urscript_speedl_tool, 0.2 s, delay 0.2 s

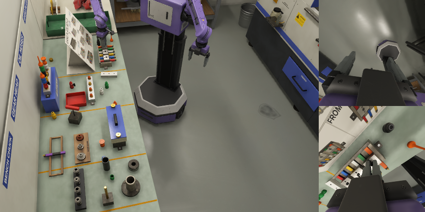R -331 1272 1639, 0 100 0, 33 0 94, 9. L 299 1106 1302, 0 100 0, -85 0 52, 94. Base. Camera 1351, 4 76 64, 100 -6 0

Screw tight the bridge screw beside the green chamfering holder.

speedl(in_tool([0.000, 0.000, 0.000, 0.00, 0.00, 0.00]), a=5) # right
rq_move(255) # right
speedl(in_tool([0.000, 0.000, 0.000, 0.00, 0.00, 0.00]), a=5) # left
rq_move(0) # left
set_base([0.000, 0.000, 0.00])
